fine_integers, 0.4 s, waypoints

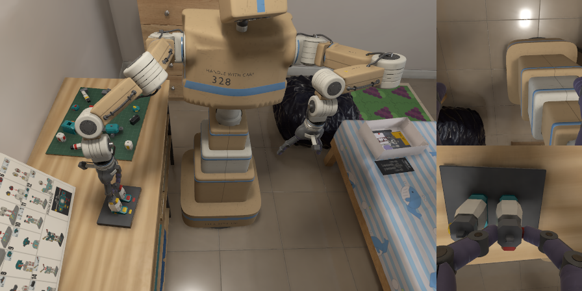R 435 -441 895, -2 1 -100, -99 15 2, 19, tips 0 -16 145, 0 19 146. L 345 220 967, 0 0 -100, 0 -100 0, 126, tips 0 75 146, 0 -74 147. Base. Camera 943 -171 1784, -61 9 -79, 6 100 7
43479,-44104,89533,20449,-23682,-290,1908,0,-1647,14475,0,1920,14631,34530,22005,96701,31415,11,-36,12610,0,7455,14602,0,-7401,14657,0,0,0

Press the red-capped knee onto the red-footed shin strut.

43409,-44049,89066,20454,-23669,-281,446,0,2352,11775,0,-3680,9731,34523,22005,96692,31410,12,-53,12610,0,7455,14602,0,-7401,14657,-1,0,4
